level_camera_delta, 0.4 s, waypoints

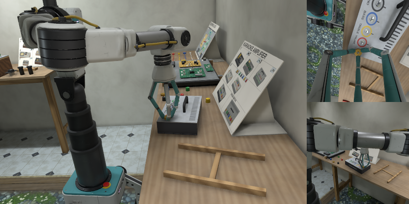R 16 401 808, 0 100 0, 92 0 -40, 18, tips 0 -15 197, 15 8 198, -11 8 198. Base. Camera 471, -3 38 92, 100 9 0

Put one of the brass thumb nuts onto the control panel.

R500501501501626500499t500522492i470479484m527484487 B500500500
